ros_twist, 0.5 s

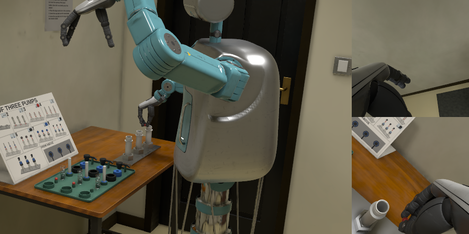R 214 -621 141, 1 0 -100, 87 -50 0, 2, tips 15 37 124, 21 57 126, 4 52 124. L 433 224 605, 0 0 -100, -100 0 0, 96, tips 15 12 123, 21 -106 124, 4 -106 125. Base. Camera 357 1535 761, -13 -96 -26, -99 11 7

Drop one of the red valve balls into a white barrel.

right_twist: {linear: {x: -0.039, y: -0.085, z: -0.017}, angular: {x: 0.00, y: 0.00, z: 0.00}}
right_gripper: {position: 0.000}
right_thumb: {thumb_x: 0.000, thumb_y: 0.000, thumb_z: 0.000}
right_index: {index_x: 0.000, index_y: 0.000, index_z: 0.000}
right_middle: {middle_x: 0.000, middle_y: 0.000, middle_z: 0.000}
left_twist: {linear: {x: 0.000, y: 0.000, z: 0.000}, angular: {x: 0.00, y: 0.00, z: 0.00}}
left_gripper: {position: 0.096}
left_thumb: {thumb_x: 0.000, thumb_y: 0.000, thumb_z: 0.000}
left_index: {index_x: 0.000, index_y: 0.000, index_z: 0.000}
left_middle: {middle_x: 0.000, middle_y: 0.000, middle_z: 0.000}
cmd_vel: {linear: {x: 0.000, y: 0.000}, angular: {z: 0.000}}
